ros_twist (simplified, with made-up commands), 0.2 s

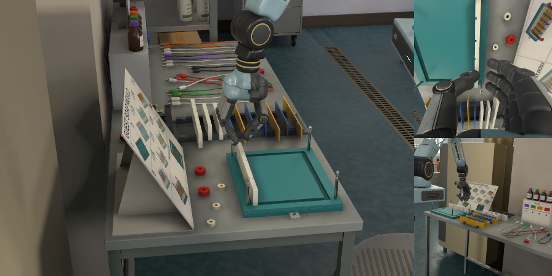R 629 348 1018, 10 2 -99, 97 21 10, 13, tips 0 -19 175, 30 17 178, 0 18 178, -30 17 178. Base. Camera 570 1829 1736, 9 -89 -44, -100 -9 -2

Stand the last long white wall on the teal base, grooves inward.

twist: {linear: {x: 0.122, y: -0.241, z: 0.065}, angular: {x: -0.01, y: 0.01, z: 0.00}}
gripper: {position: 0.014}
thumb: {thumb_x: 0.000, thumb_y: -0.005, thumb_z: 0.005}
index: {index_x: 0.000, index_y: 0.000, index_z: 0.000}
middle: {middle_x: 0.000, middle_y: 0.000, middle_z: 0.000}
ring: {ring_x: 0.000, ring_y: 0.000, ring_z: 0.000}
cmd_vel: {linear: {x: 0.000, y: 0.000}, angular: {z: 0.00}}
